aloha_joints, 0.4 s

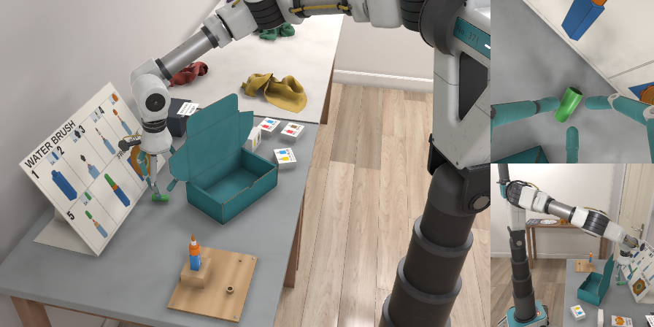R joints 70 55 -99 63 -90 61 -63, 571 -425 32, 3 -1 -100, -30 -95 0, 35, tips 0 -24 199, 21 12 200, -21 12 199. Torso joints 469. Base. Camera 601 629 893, -20 -78 -60, -97 25 0
[1.229, 0.957, -1.722, 1.096, -1.576, 1.063, -1.102, 0.20, 0.000, -0.024, 0.199, 0.021, 0.012, 0.200, -0.021, 0.012, 0.199, 0.469, 0.000, 0.000, 0.000]

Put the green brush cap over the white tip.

[1.203, 0.937, -1.720, 1.066, -1.572, 1.040, -1.112, 0.21, 0.000, -0.025, 0.199, 0.021, 0.012, 0.199, -0.021, 0.012, 0.199, 0.469, 0.000, 0.000, 0.000]
